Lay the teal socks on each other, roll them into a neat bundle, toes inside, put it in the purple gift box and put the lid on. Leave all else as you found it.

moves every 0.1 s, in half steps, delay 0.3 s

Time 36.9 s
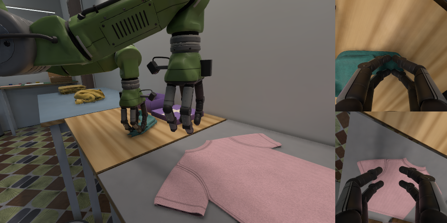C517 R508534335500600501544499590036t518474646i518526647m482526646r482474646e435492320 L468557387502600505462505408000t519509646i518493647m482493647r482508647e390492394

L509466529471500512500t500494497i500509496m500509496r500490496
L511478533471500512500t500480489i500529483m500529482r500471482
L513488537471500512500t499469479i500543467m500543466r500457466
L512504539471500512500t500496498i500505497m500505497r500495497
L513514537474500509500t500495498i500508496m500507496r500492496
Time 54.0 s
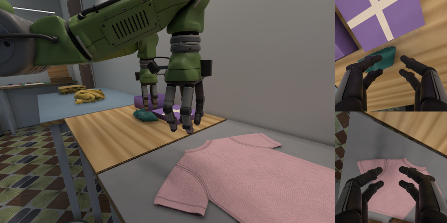C517 R508534335500600501544499590036t518474646i518526647m482526646r482474646e435492320 L479542415498600509521509403039t519527646i518472646m482473646r482528647e403484402

L496498502
hold
hold
hold
L488506514496486499500t500499500i500501500m500501500r500499500
L480512527491472495500t500491498i500513497m500513497r500486497
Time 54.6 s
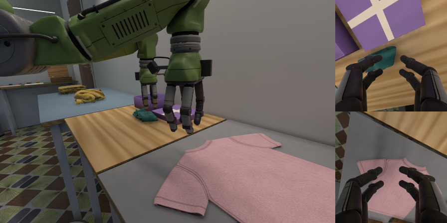C517 R508534335500600501544499590036t518474646i518526647m482526646r482474646e435492320 L478542415498600509522509403039t519527646i518472646m482473646r482528647e402484403

L473514532490466494500t500498500i500502500m500502500r500498500
L473514532488466495500t500494499i500509498m500509498r500491498
L473514532490466497500t500483494i500523491m500523491r500477491
L475516529491468495500t500501501i500498501m500498501r500502501
L479522524490476494500
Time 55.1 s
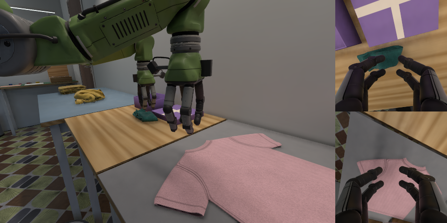C517 R508534335500600501544499590036t518474646i518526647m482526646r482474646e435492320 L474544420500600503540502409028t519523646i518478645m482479645r482521646e399487405

L483528520490484494500
L486534517488490492500
L490536512489494491500
L492524506494498495500
L496508502
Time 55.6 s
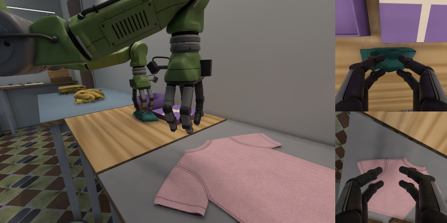C517 R508534335500600501544499590036t518474646i518526647m482526646r482474646e435492320 L470550427505600493560491420029t519523647i518478646m482478646r482522647e393491409

hold
Lt500497500i500502500m500502500r500497500
Lt500495500i500505500m500504500r500495500
Lt500495500r500495500
L498500499t500495500i500505500m500504500r500495500
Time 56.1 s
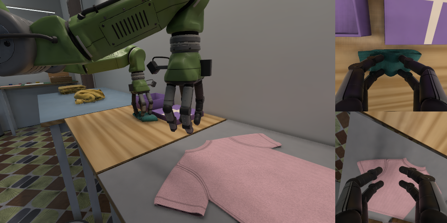C517 R508534335500600501544499590036t518474646i518526647m482526646r482474646e435492320 L469554428508599489561486422031t519524647i518477646m482477646r482523647e390494410

Lt500495500i500505500m500504500r500495500
Lt500495500i500505500m500504500r500495500
Lt500495500i500505500m500504500r500495500
L497498500t500495500i500505500m500504500r500494500
Lt500495500i500505500m500504500r500494500
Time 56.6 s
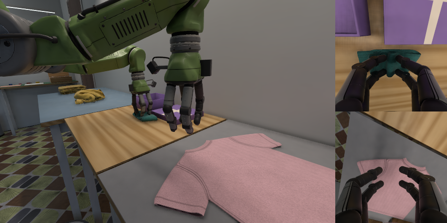C517 R508534335500600501544500590036t518474646i518526647m482526646r482474646e435492320 L469555428508599489561487422017t519516647i518483647m482482646r482516647e390494410

Lt500495500i500505500m500505500r500494500
Lt500495500i500505500m500505500r500494499
Lt500494500i500505500m500505500r500493499
Lt500493499i500506499m500506499r500493499
Lt500492499i500508499m500506499r500493499
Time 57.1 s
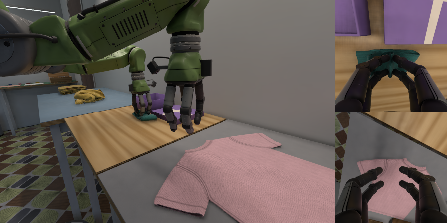C517 R508534335500600501544499590036t518474646i518526647m482526646r482474646e435492320 L469555428508599489561487422004t519509647i518489647m482488647r482510647e390494410

Lt500497498i500504498m500507499r500492498
Lt500490495i500513494m500512495r500487494
Lt500476486i500532481m500531482r500468480
Lt500465477i500546466m500544467r500454464
Lt500462473i500549460m500548461r500451458
Lm500547462
L498500499i500549461r500452459
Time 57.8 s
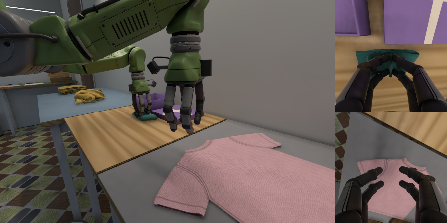C517 R508534335500600501544499590036t518474646i518526647m482526646r482474646e435492320 L469554428508599489561487422001t519507648i518490647m482490647r482507648e390494410

L500500497
hold
L498500499
L498500499
L500500497
hold
L498500499
L500498497
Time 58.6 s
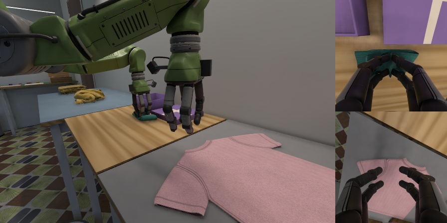C517 R508534335500600501544499590036t518474646i518526647m482526646r482474646e435492320 L469555427508599489561487422000t519507648i518490647m482490647r482507648e391494410

L502486494498500499500
L506472490497500497500
L510466485
L513466482497500497500
L515468479
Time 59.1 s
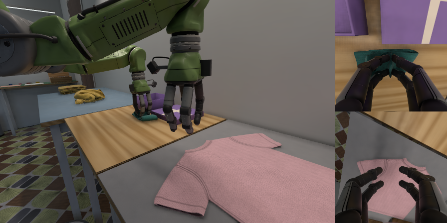C517 R508534335500600501544500590036t518474646i518526647m482526646r482474646e435492320 L470554426508599489561486422000t519507648i518490647m482490647r482507648e391494410

L514474478497500497500
L509484487
hold
hold
L497498500
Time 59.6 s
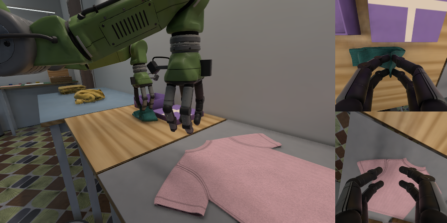C517 R508534335500600501544500590036t518474646i518526647m482526646r482474646e435492320 L474546421510599487560483422000t519507648i518490647m482490647r482507648e393491409

L498500499498500499500
L504508493491500492500
L509518487480500486500
L508526488477500483500
L502526494480500483500
L492516506486500488500i500548461
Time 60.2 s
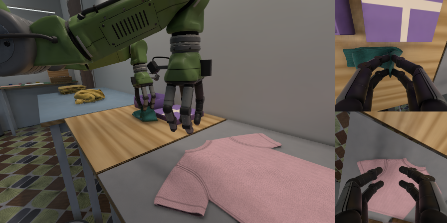C517 R508534335500600501544499590036t518474646i518526647m482526646r482474646e435492320 L475547420514597482560477423000t519507648i518491647m482490647r482507648e393492409

L483504517
L481498523
L481500523
L481502523
L482506521
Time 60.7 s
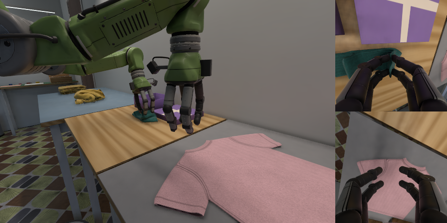C517 R508534335500600501544499590036t518474646i518526647m482526646r482474646e435492320 L474551420523593470557462427000t519507648i518491647m482490647r482507648e388496411

L482508521
L482506521
L487502512
hold
L498500499
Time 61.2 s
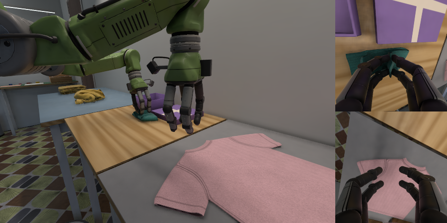C517 R508534335500600501544500590036t518474646i518526647m482526646r482474646e435492320 L470552426523593470557462427000t519507648i518491647m482490647r482507648e386496412

hold
Lm500546463
hold
L497504500
L497508500i500547462m500546464r500453460
L496506505506500502500t499474482i500536475m500535476r500464473
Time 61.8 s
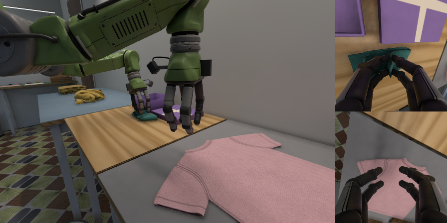C517 R508534335500600501544500590036t518474646i518526647m482526646r482474646e435492320 L469552427523593470557462427000t519507648i518491647m482490647r482507648e385497413

L495500506509500505500t499497494i500509493m500509493r500492492
L493498505509500508500t499515498i500488499m500488499r500514498
L492498506509500508500t500517499i500484500m500484500r500517499
L494496508510500506500t500518501i500481502m500482502r500518501
L492498506510500506500t500507501i500490501m500491501r500510501
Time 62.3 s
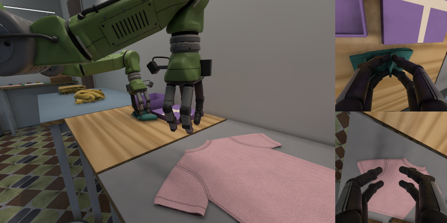C517 R508534335500600501544500590036t518474646i518526647m482526646r482474646e435492320 L469554428521594473557466426001t519508647i518491646m482491646r482508647e385497412

L493496505509500508500i500497501m500498501r500503501
L493492505509502508500t500500501i500499500m500499500r500501500
L496482505513504509500
L497474503517506511500t500501500m500499500
L501462498520510514500
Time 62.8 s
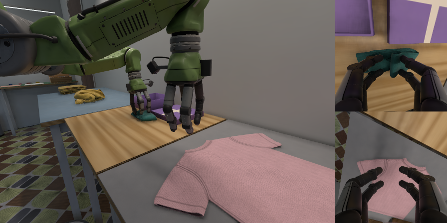C517 R508534335500600501544500590036t518474646i518526647m482526646r482474646e435492320 L467553430515597481560476423035t518526646i518474647m482474646r482526647e387496411

L506458492521514515500t500502499i500498500m500498500r500502500
L514466480519520511500t500502500
L519476469513526509500
L524484460510530506500
L528490455509532505500
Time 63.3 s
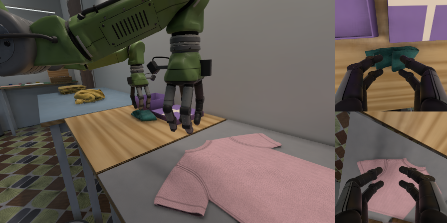C517 R508534335500600500544500590036t518474646i518526647m482526646r482474646e435492320 L467546431503600496555495417037t518527647i518474647m482473646r482526646e392491410

L530492452507534504500
L529492456506532502500
L518494473504520501500
L503496490501506498500
hold
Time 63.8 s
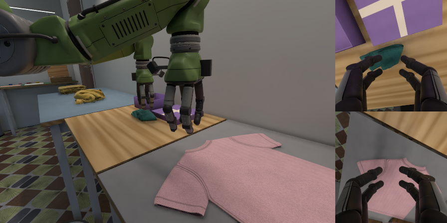C517 R508534335500600500544500590036t518474646i518526647m482526646r482474646e435492320 L474542420498600507530507405040t518528647i518472647m482472646r482528646e399486405

hold
L496514505510490503500
L495532506520482507500
L493542505523482507500
L495544503520484504500
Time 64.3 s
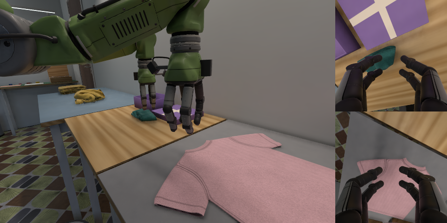C517 R508534335500600501544499590036t518474646i518526647m482526646r482474646e435492320 L477542417498600509522509403040t518528647i518472647m482472646r482528646e401485403

L495546503513488503500
L496542502507494501500t500497500i500503500m500502500r500497500
L495526503t500495500i500505500m500505500r500495500
L495510503t500495500
L496500505t500495500i500505500m500505500r500495500
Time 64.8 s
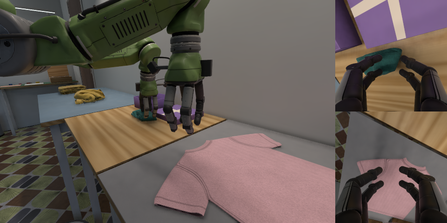C517 R508534335500600501544499590036t518474646i518526647m482526646r482474646e435492320 L476552418490596524535526410040t518528647i518472647m482472646r482528646e405487400

L496500505t500495500i500505500m500505500r500495500
L495500506t500495500i500505500m500505500r500495500
L495502506t500495500i500505500m500505500r500495500
Lt500495500i500505500m500505500r500495500
L495500503t500495500i500505500m500505500r500495500
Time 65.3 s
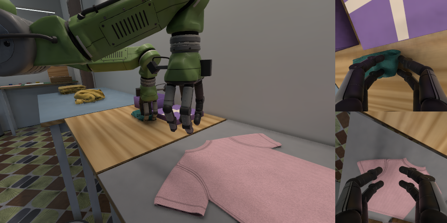C517 R508534335500600501544499590036t518474646i518526647m482526646r482474646e435492320 L475556419490596525535527410027t518521647i518478647m482477646r482521646e404488400

L495500506t500494500i500505500m500505500r500495500
L495502506t500494500i500505500m500505500r500495500
L496502505t500494500i500505500m500505500r500495500
L495498506498498499500t500494500i500506500m500505500r500495500
L492480509488490495500t500494500i500506500m500506500r500495500
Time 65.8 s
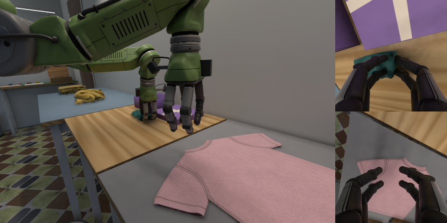C517 R508534335500600501544499590036t518474646i518526647m482526646r482474646e435492320 L475556421490596526535527410012t518514647i518485647m482483647r482515647e404488401

L488460514478482489500t500493499i500507499m500506499r500494499
L484452518473480485500t500492499i500508499m500507500r500494500
L481458523470480485500t500496498i500504498m500507499r500493499
L478470526470478485500m500508499r500492499
L477480527473478485500t500495498i500506498m500505498r500495498
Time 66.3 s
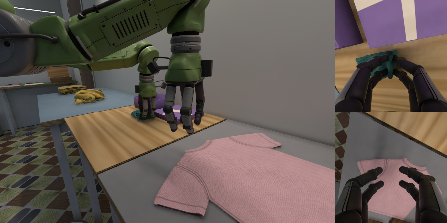C517 R508534335500600501544499590036t518474646i518526647m482526646r482474646e435492320 L474552422492598517542519411004t518508648i518488648m482488647r482510647e401488403

L473494529475478484500t500482491i500525488m500523488r500477487
L473504529474480481500t500470482i500541474m500539473r500461472
L473516529477480481500t500462472i500550459m500548460r500451458
L473524529479478482500i500549460m500547461r500452459
L474536528483474486500t500462473i500548461m500547463
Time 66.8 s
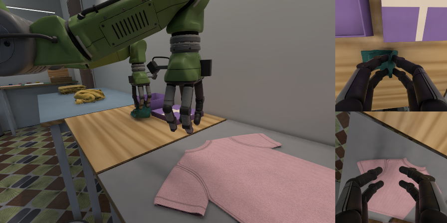C517 R508534335500600501544499590036t518474646i518526647m482526646r482474646e435492320 L468546428507599492559489420002t518507648i518489648m482490648r482509649e391492410

L476542525489474488500t500463474i500547463m500546464r500452461
L479532519497482497500t501474482i500536475m500535476r500464474
L480530517505492510500t501496494i500508493m500508493r500491492
L481524516507498514500t501512498i500485500m500487500r500512499
L480520517508498515500t501512499i500478502m500483501r500515499
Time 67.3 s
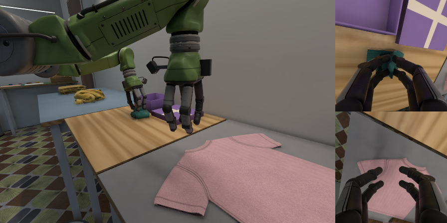C517 R508534335500600501544499590036t518474646i518526647m482526646r482474646e435491320 L464550434526594478570466438000t518508648i518493647m482491646r482509648e380498411

L488500511509498511500t500514500i500477503m500482502r500517501
L489492504509500511500t500507500i500488501m500486501r500513500
R497498495500500500500 L492488501509500511500t500501500i500497500m500496500r500509500
L494482500512500513500i500502500m500503500r500501500
L498470499514502517500t500491498i500514497m500516497r500485497
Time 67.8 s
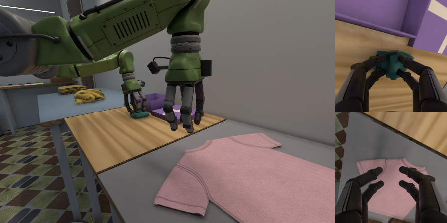C517 R508534336500600500544500590036t518474646i518526647m482526646r482474646e435492320 L460555438519597484575475439029t519523647i518478646m482478646r482522646e380499411

L504460495517506520500t500487496i500519494m500521494r500478494
L514456486517512520500t500493497i500512496m500512496r500485496
L523462473516518519500t500505501i500495501m500495501r500503501
L532468462514526514500t500513503i500483504m500483504r500516504
L536476457511530509500i500484504m500483504r500516504
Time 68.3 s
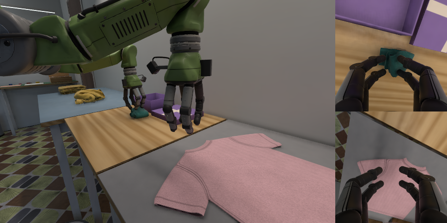C517 R508534335500600500544500590036t518474646i518526647m482526646r482474646e435491320 L459548438506600496576493435018t519518645i518484644m482485644r482517644e384495411

L525486471506520505500
hold
L497500500500502500500t500501500
hold
hold
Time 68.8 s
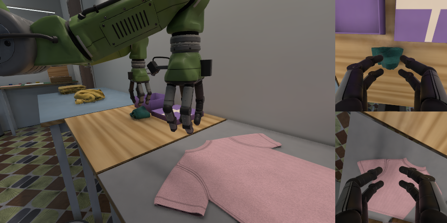C517 R508534335500600500544500590036t518474646i518526647m482526646r482474646e435491320 L466541430495600507561509422037t519527646i518474646m482474646r482526646e395488408

hold
L500516494508508506500
L503534490518516513500
L505544488521518512500
L503544490518514510500
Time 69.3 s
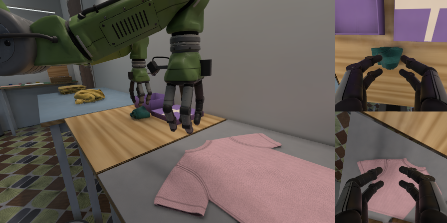C517 R508534335500600500544500590036t518474646i518526647m482526646r482474646e435491320 L466541430495600507561509421039t519528646i518472646m482472647r482528647e395488408

L501546493512510508500
L500542497506506502500t500498500i500502500m500503500r500497500
L496528502503502500500t500496500i500505500m500505500r500495500
L495510503t500496500m500505500
L493502505t500496500i500505500m500505500r500495500
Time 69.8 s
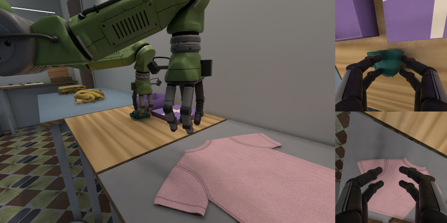C517 R508534335500600500544500590036t518474646i518526647m482526646r482474646e435491320 L468552428486596523548527417039t519528646i518472646m482472647r482528647e399489404

L493502505t500496500i500505500m500505500r500495500
L495502506t500496500i500505500m500505500r500495500
L495502506t500496500i500505500m500505500r500495500
L493502505t500496501i500505500m500506500r500495500
L493502505t500496501i500505500m500506500r500495500
